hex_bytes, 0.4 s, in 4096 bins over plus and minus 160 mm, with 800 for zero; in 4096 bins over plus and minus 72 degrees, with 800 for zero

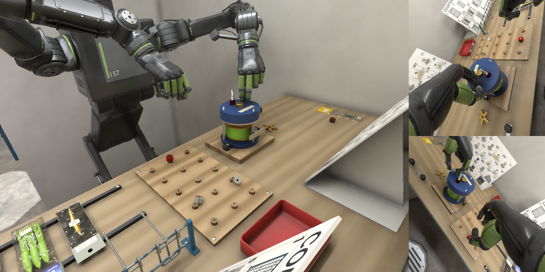R -104 235 624, 0 100 1, 92 1 -40, 13, tips 18 27 106, 18 67 108, 6 43 74, -10 40 66, -22 39 60. L 109 259 703, 1 100 1, 6 -1 100, 12, tips 16 -33 125, 24 -61 125, 6 -60 125, -10 -43 56, -22 -42 51. Base. Camera 408, -3 49 87, 100 7 0

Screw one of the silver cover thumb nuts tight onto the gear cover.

800800800800800800DBC8008008008008008008008008008008008008008008008067F979B8007FE3F6CDC7FE8248038027ED8028017EB8028028168277FB80D81B800800800
